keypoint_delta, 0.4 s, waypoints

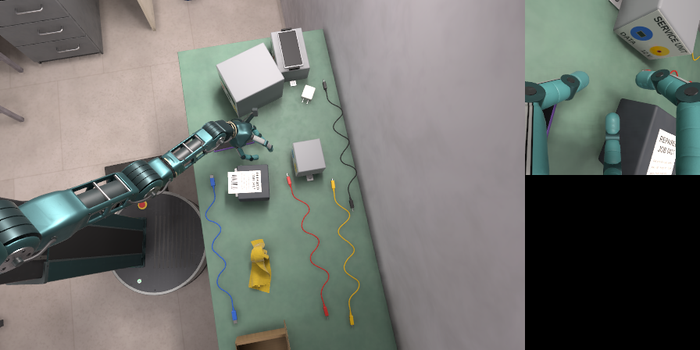R -4 1194 335, 66 71 -24, 4 -36 -93, 59, tips 0 -38 153, 33 19 153, -33 19 152. Base. Camera 1253, 0 98 19, 100 0 0

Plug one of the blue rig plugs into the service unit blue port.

R500500500500502505500498496i501500500m500501501
